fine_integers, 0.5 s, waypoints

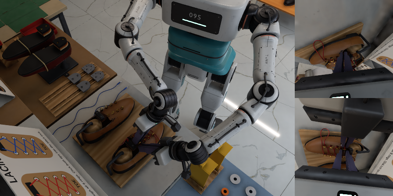R 599 -24 127, 27 -32 -91, 90 -26 36, 15. L 615 7 109, 2 -78 -62, 90 -26 36, 4. Base. Camera 967 264 1071, -48 -30 -82, -47 88 -4
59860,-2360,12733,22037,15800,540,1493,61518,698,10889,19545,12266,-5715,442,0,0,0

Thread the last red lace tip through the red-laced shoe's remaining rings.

59895,-2355,12669,22033,15802,548,0,61518,698,10888,19538,12271,-5714,38,-3,-1,1
